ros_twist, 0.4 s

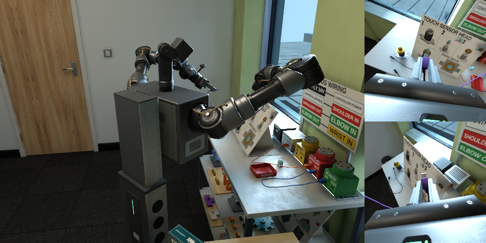R 582 -175 1129, 74 35 -58, 42 -91 0, 16. L 583 182 1129, 74 -35 -58, -42 -91 0, 16. Base. Camera -712 -908 1601, 63 67 -38, 72 -69 -2

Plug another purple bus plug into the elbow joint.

right_twist: {linear: {x: 0.000, y: 0.000, z: 0.000}, angular: {x: 0.00, y: 0.00, z: 0.00}}
right_gripper: {position: 0.000}
left_twist: {linear: {x: 0.000, y: 0.000, z: 0.000}, angular: {x: 0.00, y: 0.00, z: 0.00}}
left_gripper: {position: 0.000}
cmd_vel: {linear: {x: 0.000, y: 0.000}, angular: {z: -0.551}}
